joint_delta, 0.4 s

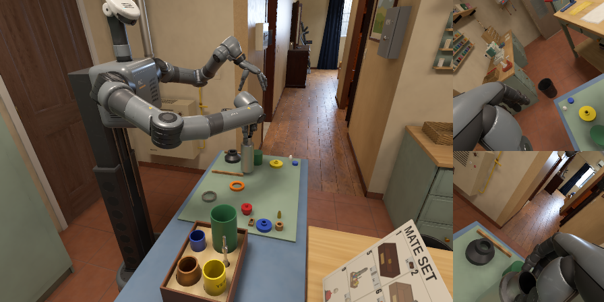R joints 60 44 -60 82 -82 57 137, 552 15 204, 1 3 -100, 17 98 3, 32, tips 16 22 123, 26 69 124, 6 70 124, -13 40 61. L joints 42 60 -21 125 53 -96 51, 568 215 376, 0 0 -100, -100 0 0, 96, tips 17 13 122, 29 -106 123, 6 -107 125, -18 -107 121. Torso joints 802. Base. Camera 589 -1010 663, -12 88 -46, 99 11 -4

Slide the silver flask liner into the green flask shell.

R472636559586559545484485t504528491i499484495m500487495r500501497 L499500501500500500500500 B500500500
